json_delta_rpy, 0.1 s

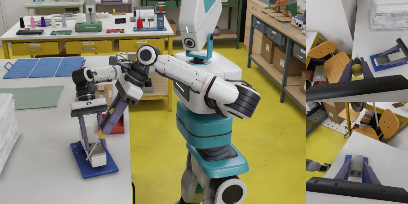R 531 195 93, -6 54 -84, 99 11 0, 49. L 512 360 243, 55 0 -84, 0 -100 0, 29. Base. Camera 646 1449 791, -23 -89 -39, -97 26 -1

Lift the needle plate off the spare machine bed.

{"right": {"position": {"x": 0.0, "y": 0.0, "z": 2.8}, "grip": 0.29}, "left": {"grip": 0.08}}
